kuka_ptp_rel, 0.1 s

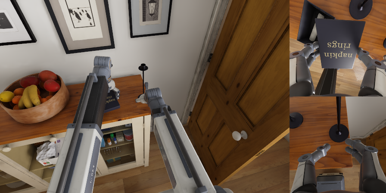R joints 0 89 16 -1 -49 91, 642 -174 987, 64 -1 -77, -1 -100 1, 38, tips 0 -28 145, 12 27 147, -12 27 146. L joints -15 99 182 -6 -97 118, 642 41 1039, 6 9 -99, 24 -97 -7, 91, tips 0 56 146, 12 -52 146, -12 -52 146. Torso joints 676. Camera 40 -20 1648, 68 -17 -71, -24 -97 0

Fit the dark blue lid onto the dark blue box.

R: GRIP(38.1)
L: PTP_REL {A1 1.25, A2 0.05, A3 -3.2, A4 0.21, A5 0.46, A6 -4.83}
L: GRIP(75.8)
